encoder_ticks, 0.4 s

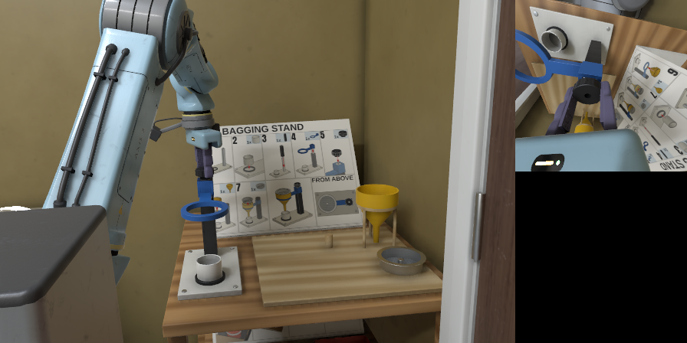R joints 36 26 29 86 -38 85 38, 556 -149 1058, 0 -1 -100, 93 38 -1, 34. Torso joints 459. Base. Camera -346 -194 1258, 97 -8 -23, -9 -99 -5
2457,2347,2374,3025,1617,3012,2479,34,459,0,0,2048

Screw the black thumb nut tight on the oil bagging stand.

2397,2342,2258,3010,1663,3021,2992,25,458,0,0,2048
